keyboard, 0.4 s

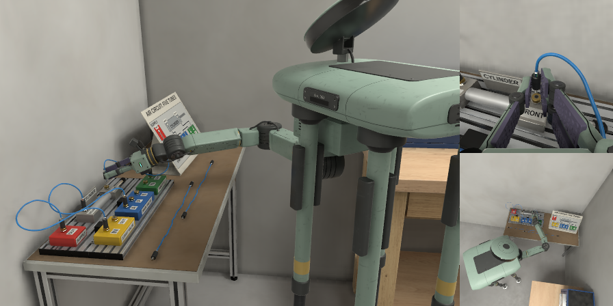R -436 551 1376, -93 34 -11, -12 -1 99, 13. Base. Camera 1462, -1 33 94, 100 2 0

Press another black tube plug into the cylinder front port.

> a1 f4 x13
